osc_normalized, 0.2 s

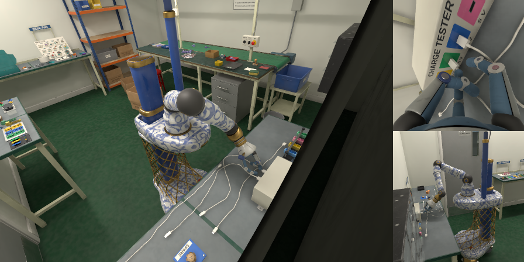R 543 81 56, 76 -3 -65, -64 12 -76, 26, tips 0 29 102, 22 13 146, -8 5 140. Base. Camera 724 -496 759, -56 54 -63, 73 68 -7

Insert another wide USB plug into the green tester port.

[-0.006, 0.005, 0.010, 0.000, 0.000, 0.000, 0.40, 0.000, 0.001, 0.006, 0.000, 0.000, 0.000, 0.000, 0.000, 0.000, 0.000, 0.000, 0.000]
